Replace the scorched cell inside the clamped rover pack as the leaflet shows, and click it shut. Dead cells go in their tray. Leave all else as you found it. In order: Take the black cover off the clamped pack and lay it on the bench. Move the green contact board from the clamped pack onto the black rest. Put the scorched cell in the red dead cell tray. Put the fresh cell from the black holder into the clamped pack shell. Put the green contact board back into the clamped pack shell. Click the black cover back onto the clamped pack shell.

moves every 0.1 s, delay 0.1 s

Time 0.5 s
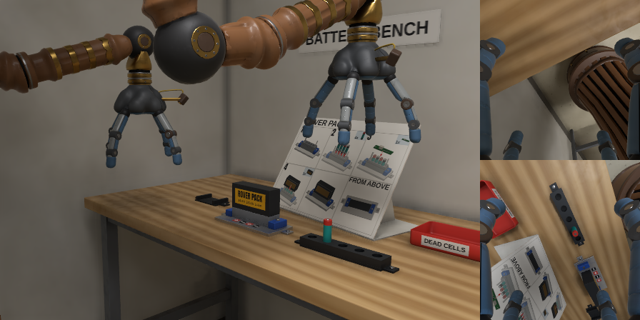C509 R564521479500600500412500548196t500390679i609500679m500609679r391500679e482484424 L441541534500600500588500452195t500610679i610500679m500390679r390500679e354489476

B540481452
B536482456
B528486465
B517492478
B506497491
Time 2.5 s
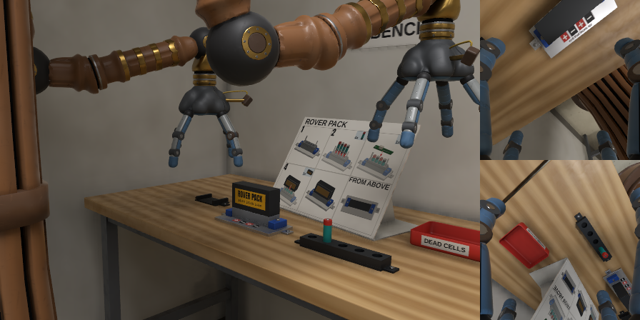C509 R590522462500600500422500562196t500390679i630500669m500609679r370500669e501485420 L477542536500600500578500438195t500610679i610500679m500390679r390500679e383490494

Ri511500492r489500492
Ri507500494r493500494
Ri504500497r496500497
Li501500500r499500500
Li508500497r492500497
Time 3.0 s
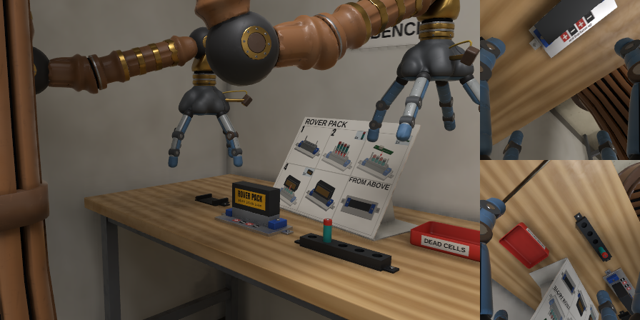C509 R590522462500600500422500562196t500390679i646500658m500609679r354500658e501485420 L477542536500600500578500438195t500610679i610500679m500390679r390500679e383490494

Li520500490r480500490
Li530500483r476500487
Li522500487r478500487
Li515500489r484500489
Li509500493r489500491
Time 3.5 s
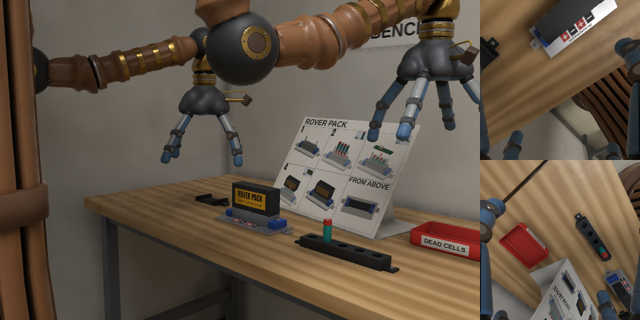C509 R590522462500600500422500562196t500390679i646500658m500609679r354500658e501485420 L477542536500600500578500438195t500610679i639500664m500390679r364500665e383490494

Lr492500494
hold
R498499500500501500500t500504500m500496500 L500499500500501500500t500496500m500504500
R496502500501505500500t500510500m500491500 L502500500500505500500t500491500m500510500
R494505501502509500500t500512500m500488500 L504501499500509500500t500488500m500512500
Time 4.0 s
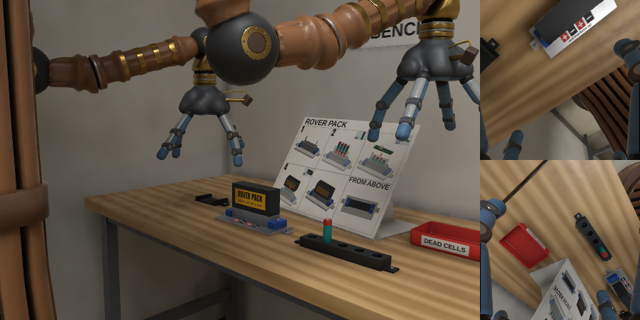C509 R590522462500600500423500563195t500393679i646500658m500607679r354500658e501485420 L478541536500600500577500437195t500607679i646500657m500393679r354500657e384490494

R491507501502514500500t500510500m500489500 L507501499500513500500t500490500m500511500
R489509501503517500500t500507500m500489500 L510501500500516499500t500493500m500511500
R489510502503518500500t500505500m500489500 L511501500500517499500t500495500m500511500
R489509502503518500500t500505500m500489500 L510502499500517500500t500495500m500511500
R489510501503518500500t500506500m500489500 L510502500500518500500t500494500m500511500
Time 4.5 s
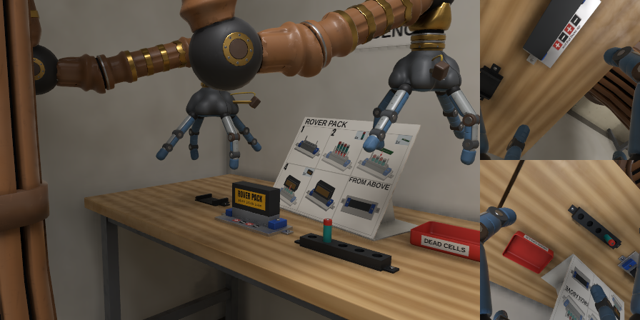C509 R585527463500600505445496583162t500407679i646500658m500589679r354500658e494486419 L483543536500600500557500418162t500593679i646500657m500411679r354500657e387489496

R489510501503518500500t500507500m500489500 L511501500500518500500t500493500m500511500
R488510502503517499500t500508500m500489500 L511501500500517499500t500492500m500511500
R488509502504517499500t500508500m500489500 L510502500500517499500t500492500m500512500
R488510501504518500500t500508500m500489500 L510501500500517500500t500492500m500512500
R489510501503518500500t500508500m500488500 L510501499500517500500t500492500m500512500
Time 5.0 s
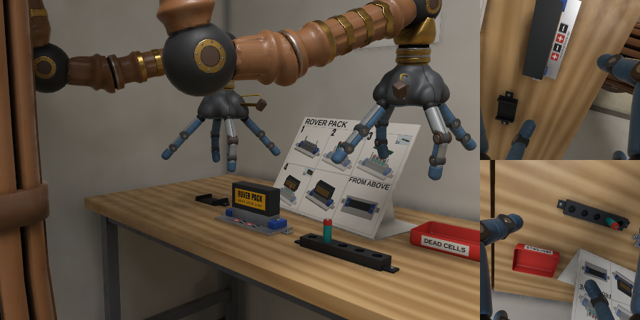C509 R580533464503599511476490597134t500419679i646500658m500572679r354500658e485489418 L489544536500600500526500403134t500581679i646500657m500428679r354500657e392488499

R489510501503518500500t500508500m500488500 L511502499500518499500t500492500m500512500
R489510501503518500500t500508500m500488500 L511502500500518499500t500492500m500512500
R489510502503518500500t500509500m500488500 L510501500500517500500t500491500m500512500
R488510502503518500500t500511500m500487500 L510501499500517500500t500489500m500512500
R489510502503517500500t500512500m500487500 L511501499500517499500t500488500m500513500
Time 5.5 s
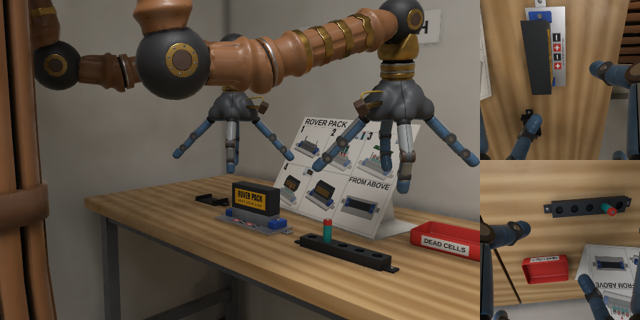C509 R575539465507599515511485598103t500432679i646500658m500555679r354500658e476490417 L496545536499600500492500400103t500568679i646500657m500446679r354500657e397486502

R488510501503517500500t500512500m500487500 L510502500500517499500t500488500m500506500
R488509501504518499500t500513500m500487500 L510501500500518500500t500487500m500506500
R489510502504518499500t500513500m500488500 L510501499500518500500t500487500
R489510502503518500500t500513499m500494499 L511501499500517499500t500494499m500502499
R489510502503518500500t500513499m500495499 L510502500499517499500t500493497i497500503m500512496r503500502
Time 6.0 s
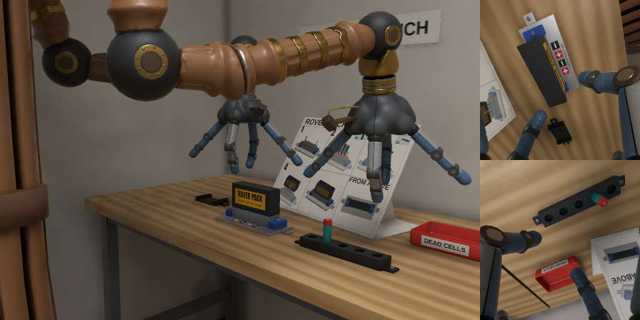C509 R569545466513598517544479587064t500452679i646500658m500536680r354500658e465490415 L502547535499600500458500409072t500548679i646500657m500456679r354500657e403484505

R488510502503517500500t500513500 L508502500499517500500t500496500i499500500m500501500r501500500
R489509502503516500500t500502499m500494498 L506502500500517500500t500496500i499500501m500505499r501500500
R491507501502513500500t500499500m500500501 L505501500500517499500t500491498i497500503m500511496r504500504
R494504501502509499500t500503500m500500501 L505505499500514499500t500499500i504500496m500496501r498500499
R496502500501505499500t500510497i499500501m500491496r501500501 L507513499500507499500t500501501i503500497
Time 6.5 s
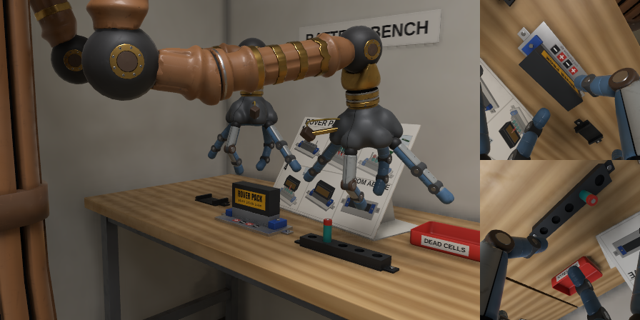C509 R565550467517597517568475570051t500462678i646500658m500532679r354500658e457490414 L507548536500600500431499428053t500540677i643500661m500467676r357500660e407483508

R498500500t500500501i499500500m500501500r501500500 L506517500500502500500
Rt500501501i501500499r500500499 L503510500
Rr498500498 L500502500
Ri505500496m500502501r497500497
Ri503500497r497500497
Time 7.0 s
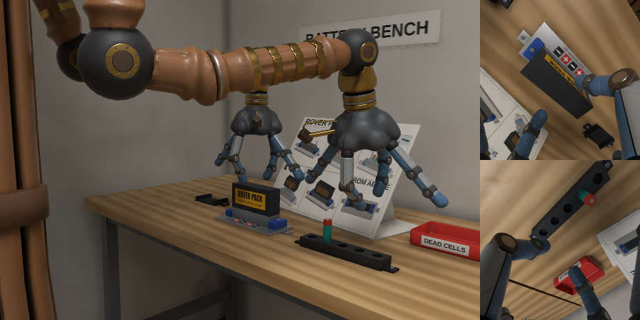C509 R565551467519597517569475567046t500467679i644500660m500533679r358500661e456490413 L510554535499600500428499430065t500543679i646500658m500457679r354500658e409481509

Rr495500496
Rr495500496
R498498500 L499499500
hold
L498498500
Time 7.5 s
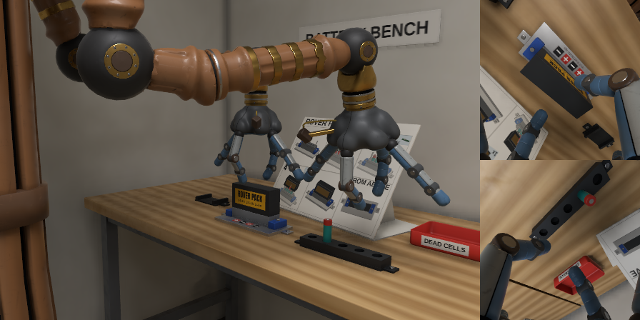C509 R564551467519597517569475568046t500468679i646500657m500533679r355500658e456490413 L510554535499600500428499430065t500543679i646500658m500457679r354500658e409482509

hold
hold
L499506499t500499500m500501500
L499513499t500495500m500505500
L499515498
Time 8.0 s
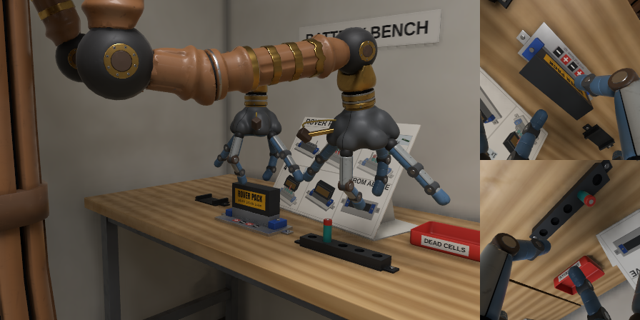C509 R564551467519597517569475568046t500468679i646500657m500533679r354500658e455490413 L510555535499600500428499430065t500542679i646500658m500458679r354500658e409482509

L499515498t500495500m500505500
L499515498500501499500t500495500m500505500
L499514499t500495500m500505500
L499508499t500495500m500505500
Lt500495500m500505500
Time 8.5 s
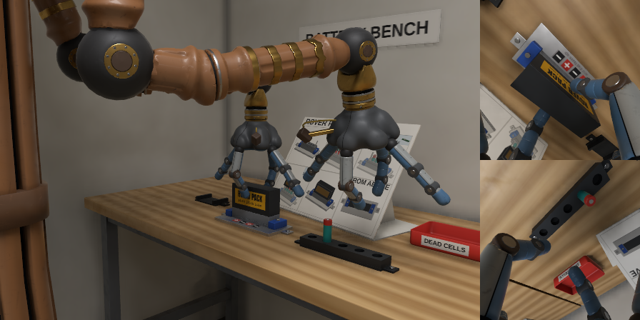C509 R564551467519597517569475568046t500468679i646500657m500533679r354500658e455490413 L510564535500600499428499431048t500533679i646500658m500466679r354500658e409481509

Lt500495500m500505500
L498499500t500495500m500505500
Lt500498500m500505500
Lt500501500m500505500
Lt500495498m500506497
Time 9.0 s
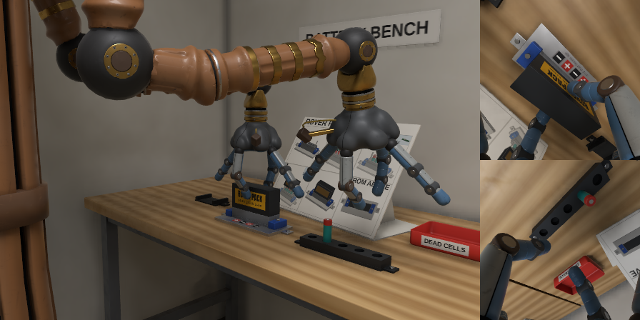C509 R564551467519597517569475568046t500468679i646500657m500533679r354500658e455490413 L510564534500600500428500431038t500529679i646500658m500472680r354500658e409481509

Lt500485493i494500505m500518490r504500503
L498498500t500477488i492500506m500529482r507500506
L498494500t500476486i492500506m500532480r508500506
L499488500t500476486i492500506m500533479r508500506
L499477500t500477487i492500506r508500506
L498470499i492500505r508500505
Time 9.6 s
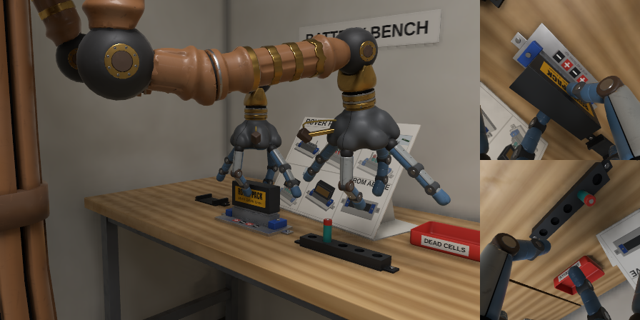C509 R564551467519597517569475568046t500468679i646500657m500533679r354500658e455490413 L510562535500600500428500431033t500526678i637500664m500473678r363500665e409482509

L495463496i492500505r508500505
L489463490i492500505r508500505
L477478479i492500505r508500505
L466497469i491500505r509500505
L461507464i491500504r508500504
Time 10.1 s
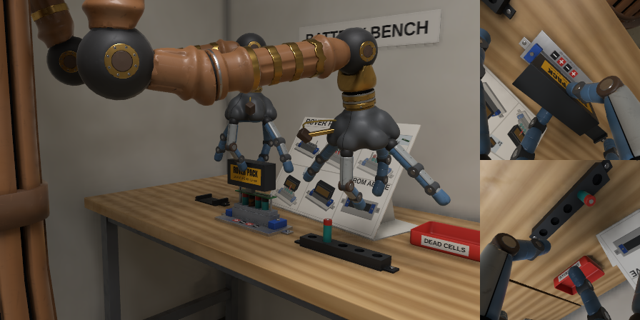C509 R564551467518597517569475568046t500468679i646500657m500533679r354500658e455490413 L505545530501600500428500431033t500526678i625500672m500473678r374500672e403484505

L461511464
L467521469i496500502r505500502
L474532476
L485541486
L494543495
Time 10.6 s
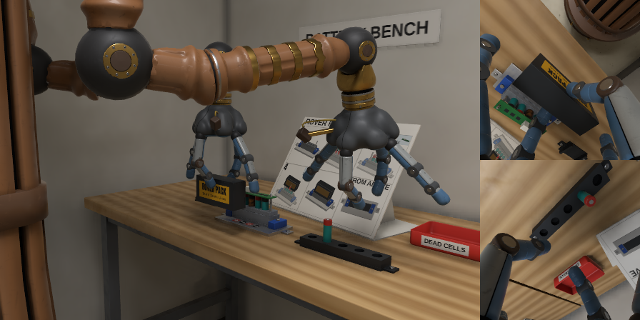C509 R564550467519597517569475568046t500468679i646500657m500533679r354500658e456490413 L487555513500600500428500431033t500526678i616500677m500473678r384500677e385490492

L497534499
L498522500
L499513500
L499508499
L498507499
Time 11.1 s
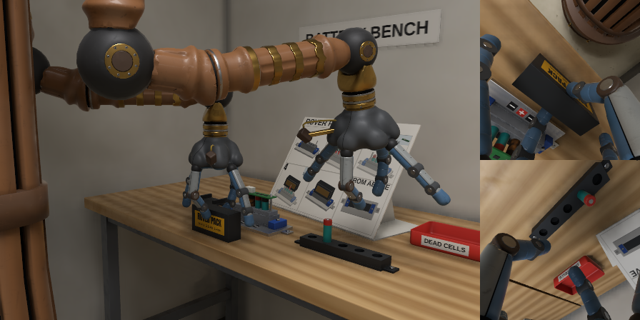C509 R564551467519597517569475568046t500468679i646500657m500533679r354500658e456490413 L485571511500600500428499431033t500526678i615500677m500474678r384500677e384490491

hold
hold
Lt500483491m500525486
L498505500t500494497m500509496
R499499499 Lt500501500m500500501
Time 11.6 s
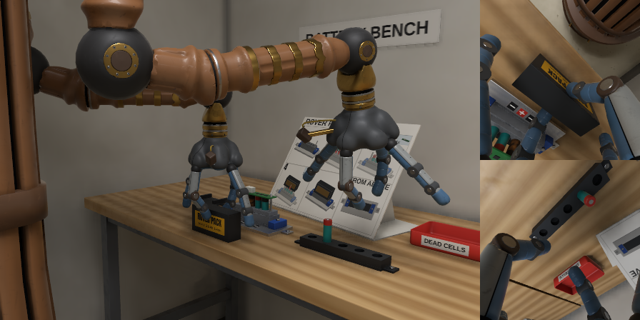C509 R564551467519597517569475568046t500468679i646500657m500533679r354500658e456490413 L485571511500600499428500431033t500526678i615500677m500473678r384500677e384490491

Lt500501500m500499500
Lt500501500m500498500
L499500499t500502500m500498500
L499490499t500506500i506500497m500494500r494500497
L498479500t500508500i516500491m500492500r484500491
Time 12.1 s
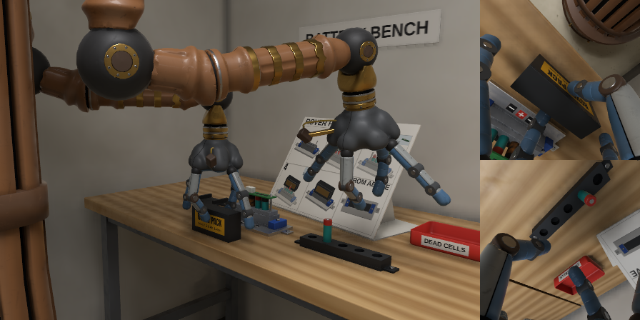C509 R564551467519597517569475568046t500468679i646500657m500533679r354500658e456490413 L486572511500600499428500431040t500530678i615500677m500470678r384500677e384490491

L499467502i520500488m500494500r483500491
L503461505i520500488m500497501r484500490
L513466515i516500489r487500491
L522477526i510500492r488500491
L527489533r491500493
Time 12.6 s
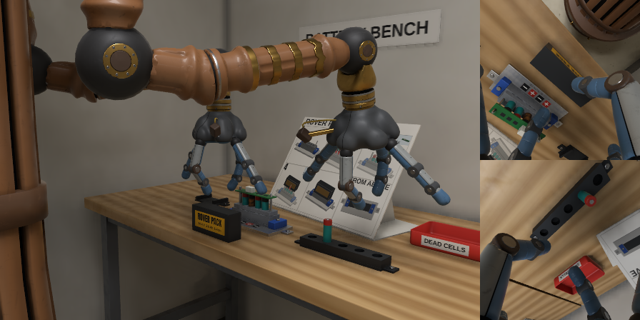C509 R564550467519597517569475568046t500468679i646500657m500533679r354500658e456490413 L489555516501600500428500431054t500537678i642500661m500464679r362500664e386489493

L529496536i504500497r494500495
L528499536t500500501i503500497
L526500533i504500496
L519503524i502500498
L511506516
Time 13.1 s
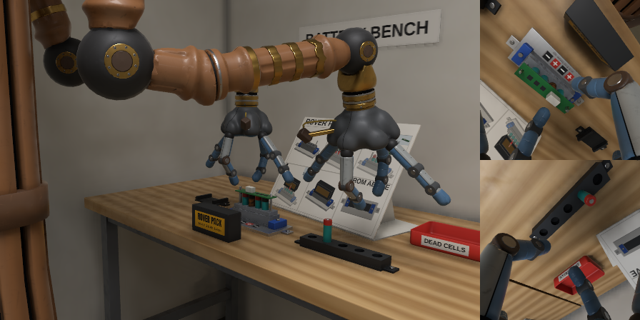C509 R564551467519597517569475568046t500468679i646500657m500533679r354500658e455490413 L505555535499600499428499431054t500537679i645500658m500464679r354500658e403484506

L505504507
hold
hold
hold
L498505500t500496500m500503500
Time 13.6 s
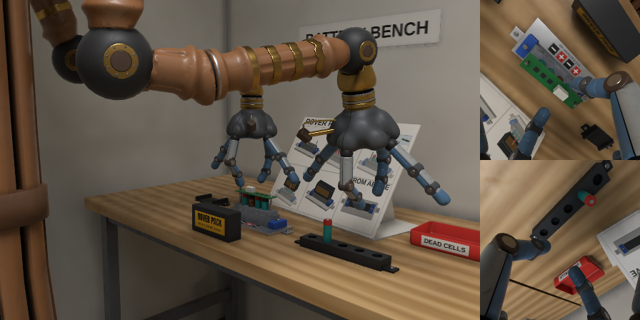C509 R564551467519597517569475568046t500468679i646500657m500533679r354500658e455490413 L507556537500600499428500431054t500537679i646500657m500464679r354500658e407482508

L498510500t500494500m500505500
L499511500501500499500t500494500m500505500
L499509500t500494500m500506500
L498505499t500494500m500506500
L498501499t500494500m500506500
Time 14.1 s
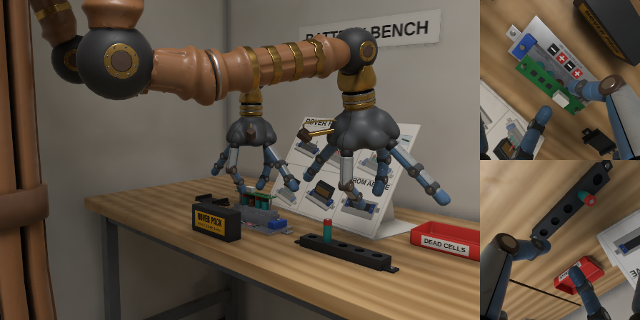C509 R564551467519597517569475568046t500468679i646500657m500533679r354500658e455490413 L507561538500600500428501431040t500529679i646500657m500470679r354500658e407483508

Lt500494500m500506500
Lt500494500m500506500
Lt500494499m500506499
Lt500494499m500506499
Lt500494500m500506500
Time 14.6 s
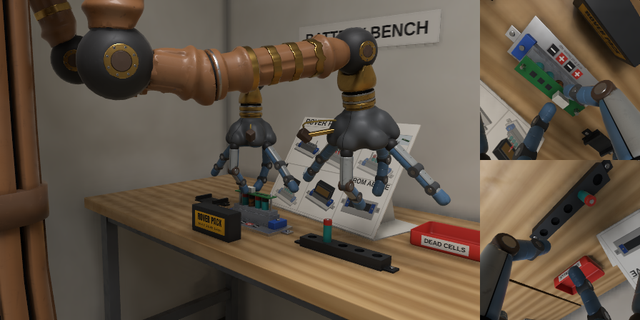C509 R564551467519597517569475568046t500468679i646500657m500533679r354500658e455490413 L507561537501600500428501431022t500520679i646500657m500478679r354500658e406483508

Lm500505500
Lt500495500m500505500
Lt500494500m500506500
Lt500498499m500502499
Lt500496497i498500502m500506496r502500502
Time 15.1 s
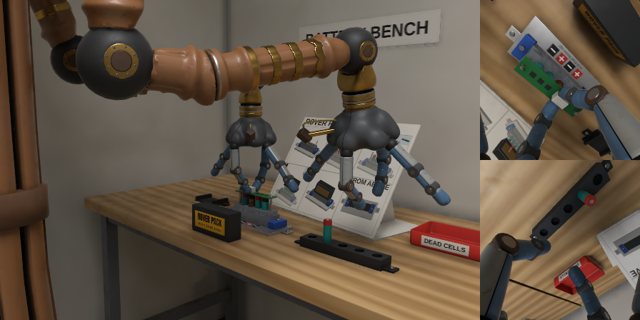C509 R564551467519597517569475568046t500468679i646500657m500533679r354500658e455490413 L507561537501600500428501431011t500514680i646500657m500484680r354500658e406483508

Lt500493495i493500506m500511493r507500506
Lt500491495m500513492
L499498500t500492495i492500506r508500506
L499491500i492500506m500514492r508500506
L498484501i492500506r508500506
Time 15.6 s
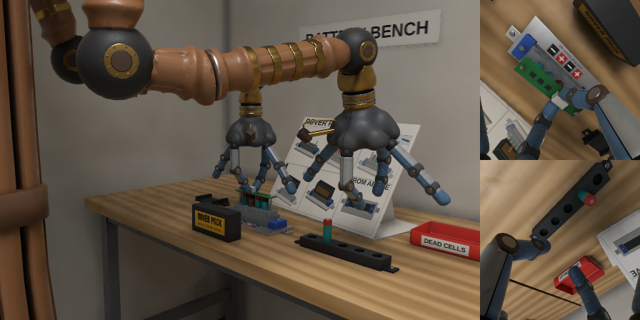C509 R564551467519597517569475568046t500468679i646500657m500533679r354500658e455490413 L507561537501600500428501431010t500513679i638500664m500484679r362500664e406483508

L496483505i492500505r508500505
R497499502 L493486511i492500505r508500505
R491499509499500501500 L487493522i492500505r508500505
R484500519499500502500 L481498533i492500505r508500505
R476501529498500502500 L477501540i491500505r509500505
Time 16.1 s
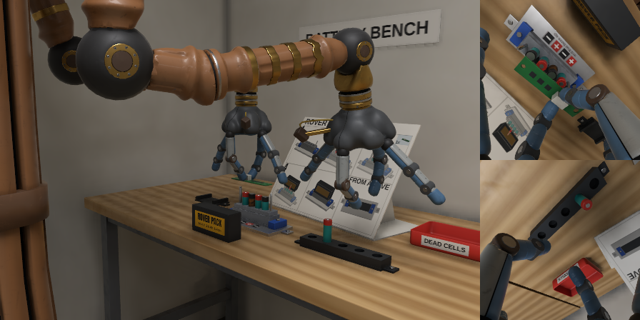C509 R562551470517597517570476568046t500468679i646500657m500533679r354500658e455490413 L503554545501600500428501431010t500513678i626500672m500484679r374500672e405483509

R468501537497500503500 L476501543
R465501540497500503500 L476501544
R466501541497500503500 L475501544t500493497i497500501r503500501
R466502541497500503500 L475501544
R466502541497500503500 L476500544i497500501r502500501
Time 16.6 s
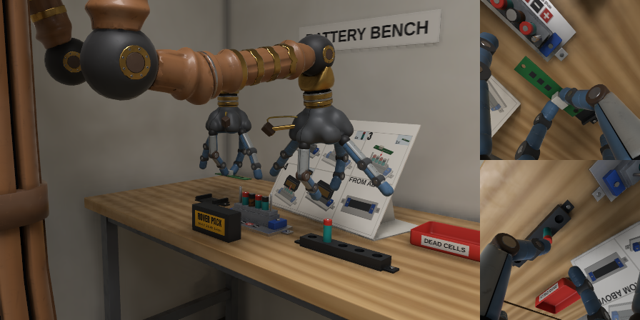C509 R545552490513599511571483568046t500468679i646500657m500533679r354500658e457490414 L490556569501600500428501431010t500513678i617500676m500484679r383500677e401483513

R466501541498500504500 L476500544
R466501540498500504500 L476503543
R466501540498499504500 L477511541
R466502541498499504500 L480519536
R466502541498500504500 L486530523
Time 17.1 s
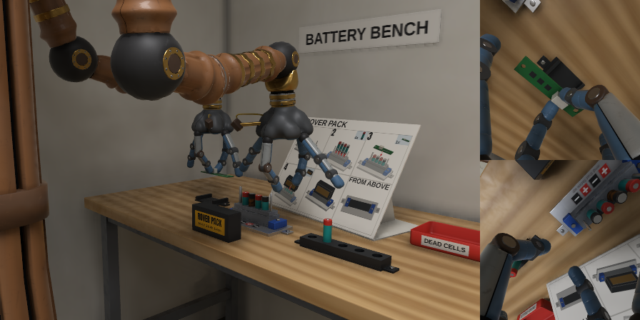C509 R526553513507600505572491569046t500468679i646500657m500533679r354500658e466490419 L478559592501600500428500431010t500513679i616500677m500484679r384500677e400481522

R466501540498500504500 L494537510
R467501539497500504500e536493526 L498533501
R469503537498500504500 L500522498501500500500
R480510525499500503500 L500513498
R488516513 L500508498
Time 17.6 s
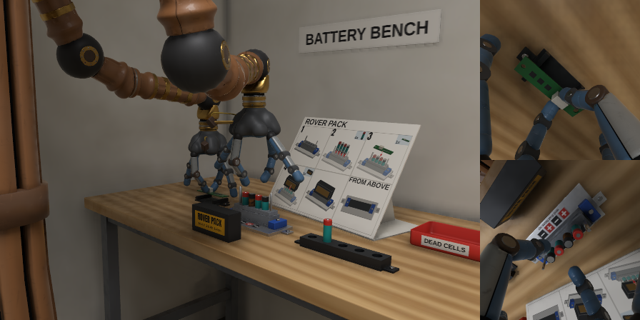C509 R508555534502600499572499569046t500468679i646500657m500533679r354500658e482487432 L475575597500600500428500431010t500513679i616500677m500484679r384500677e402479526

R496511504
L499500498
hold
R500500499
R500501499t500503500m500497500 L500500499t500495497m500511494
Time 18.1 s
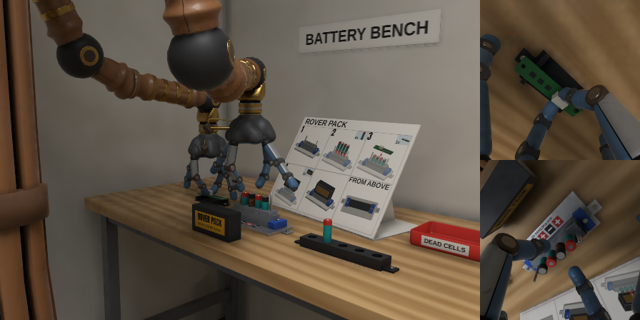C509 R507559536500600499572500569046t500468679i646500657m500533679r354500658e484487435 L475577597501600500428501431010t500513679i616500677m500484679r384500677e402479526

R502507500501500501500t500505500m500495500 Lt500498499m500504498
R504513500t500505500m500495500 L500499499t500501500m500499500
R503516500t500505500m500495500 Lt500501500m500498500
R501516499t500505500m500495500 Lt500502500m500498500
R500510499t500505500m500495500 Lt500502500m500497500
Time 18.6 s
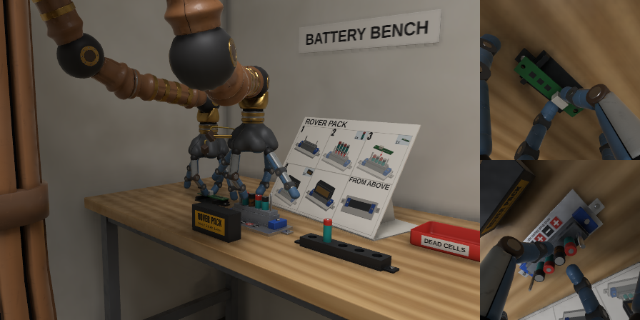C509 R508566537499600500572501569034t500474679i646500657m500527679r354500658e485486435 L475577597501600500428500431013t500515679i616500677m500482679r384500677e402479526

Rt500505500m500494500 L499497499t500507500i506500497m500495500r495500497
Rt500505500m500494500 L499487499t500512500i516500491m500490500r483500491
Rt500505500m500494500 L499477499t500515500i517500491m500486500r479500488
Rt500506500m500494500 L500473499t500511500i516500490m500490500r480500487
Rt500506500m500494500 L500475499i514500490m500494500r486500489
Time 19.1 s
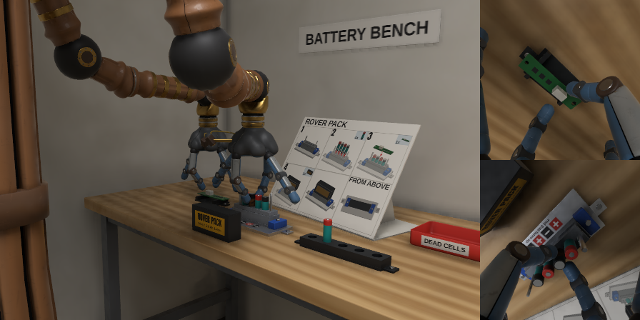C509 R508567537499600500572500569018t500482679i646500657m500519679r354500658e485486435 L475570597501600500428501431038t500529679i631500669m500471679r366500668e401479525

Rt500501499m500497499 L500484499i513500490
Rt500506496i497500503m500489494r502500502
R500500499t500512492i493500506m500481488r506500505 Lr495500496
Rt500516490i493500506m500478485r508500506 Lr495500496
Ri492500506r508500506 L499499499i501500499
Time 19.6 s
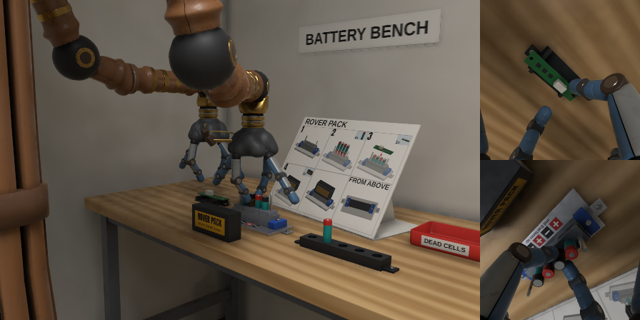C509 R508567537499600500572500569013t500484679i642500661m500516679r358500661e485486435 L475565597501600500428501431045t500532679i645500658m500468679r356500660e400480525

Rt500516491i492500506m500478487r508500506
Ri492500506r508500506 L499499498
R500499498t500515492i492500505m500478487r508500505
Ri492500505r508500505 Lr498500498
Ri492500505r508500505 L500499499
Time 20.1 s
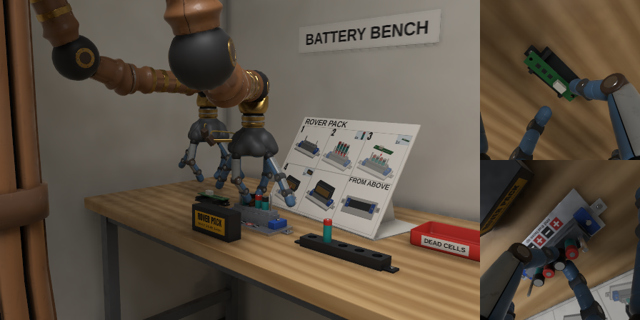C509 R508567536499600500572500569012t500484679i630500669m500516679r370500670e485486435 L475565597501600500428500431045t500532679i646500658m500467679r356500659e400480524

R500499499i492500505r508500505
Ri491500505r508500504
R500494499 Lr497500497
R500485499
R500477499i498500501r504500501
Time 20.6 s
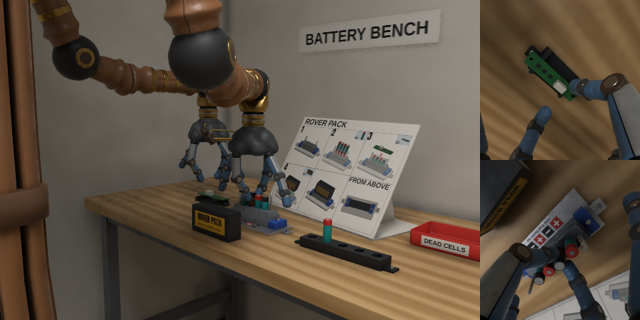C509 R508566536499600500572500569012t500484679i619500676m500516679r381500676e485487435 L475565597500600500428500431045t500532679i646500658m500467679r356500660e400480524

R499473499
R500467498
R501458498
R509463490500498500500
R524480477500495500500
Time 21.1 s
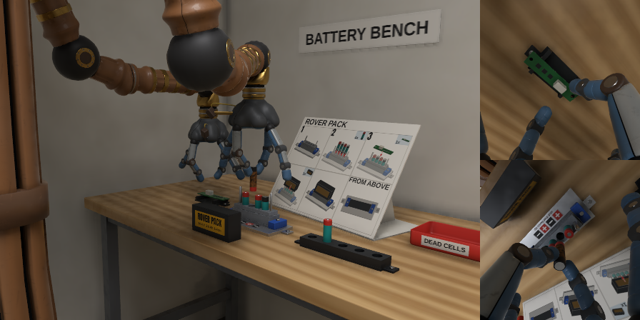C509 R509547536500600501572499569012t500485679i618500676m500516679r385500677e484487434 L475565597500600500428500431045t500532679i646500658m500467679r356500660e400480524

R535494467499493500500
R539500464499493500500
R540501464499493500500
R539501463499492500500
R540501464499492499500
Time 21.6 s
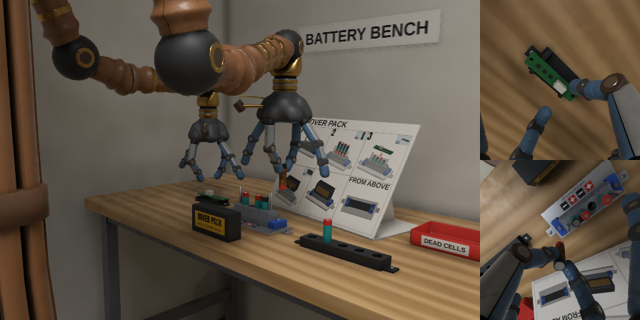C509 R531545516499600501561500579012t500485679i618500677m500516679r385500677e480489426 L475565597501600500428500431045t500532679i646500658m500467679r356500660e400480524

R539501464499493499500
R538501464499493500500
R539501464500493500500
R539501464500493499500
R538501464499493499500
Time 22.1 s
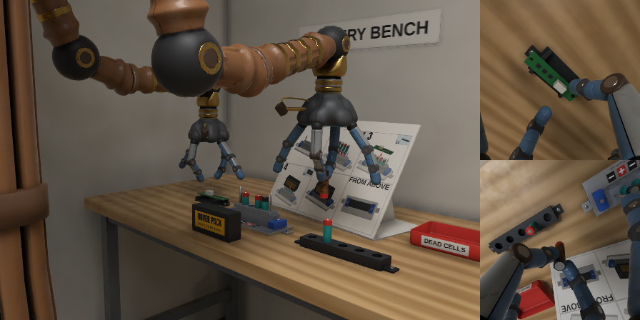C509 R550546499499600501550500586012t500485679i618500677m500516679r385500677e480489423 L475565597501600500428500431045t500532679i646500658m500467679r356500660e400480524

R539500466499493499500
R541500468499492499500e522497495
R544501472500491499500
R547501477500491500500
R549501486500492500500
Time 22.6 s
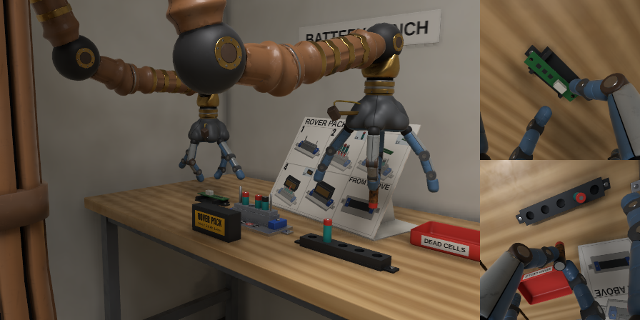C509 R574547482499600501536500593012t500485679i618500677m500516679r385500677e489488420 L475565597501600500428500431045t500532679i646500658m500467679r356500660e400480524

R550501496500494499500
R550501506500494499500
R548500514500493499500
R545505517500493499500
R541514517500494499500
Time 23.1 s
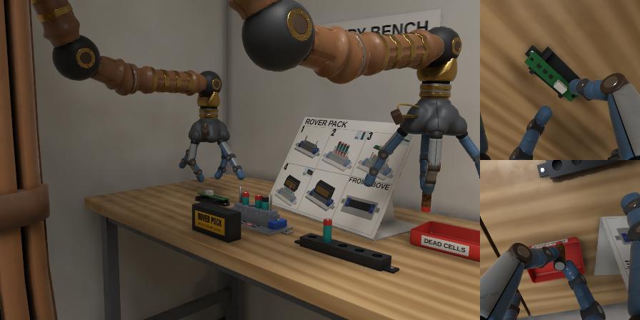C509 R602549483498600500523501597012t500485679i618500677m500516679r385500677e514479423 L475565597500600500428500431045t500532679i646500658m500467679r356500660e400480524

R530520512501496498500
R514523506501498498500
R502518503
R497508501
hold
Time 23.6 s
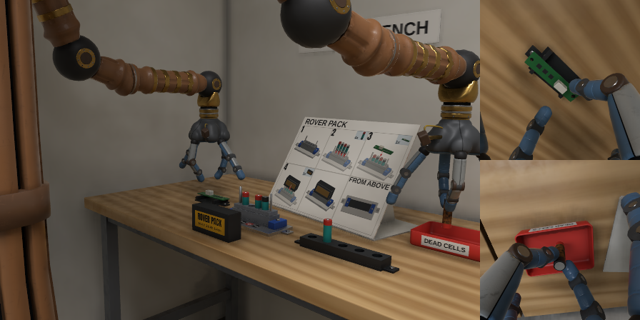C509 R613559488499600500517501598012t500485679i618500677m500516679r385500677e529469430 L475565597500600500428500431045t500532679i646500658m500467679r356500660e400480524

hold
hold
hold
hold
R498499501
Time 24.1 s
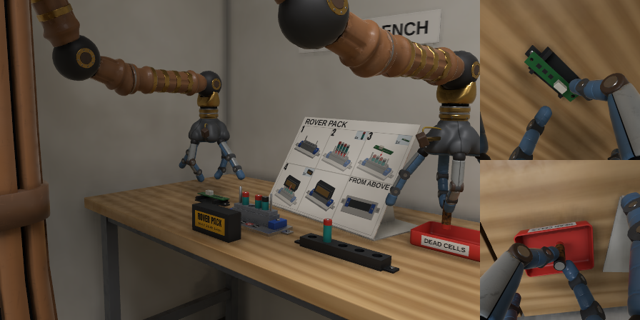C509 R613560488499600500518500598012t500485679i618500677m500516679r385500677e528470430 L475565597500600500428500431045t500532679i646500658m500467679r356500660e400480524

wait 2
R498498500
hold
R500499500
R506500498
R512502497
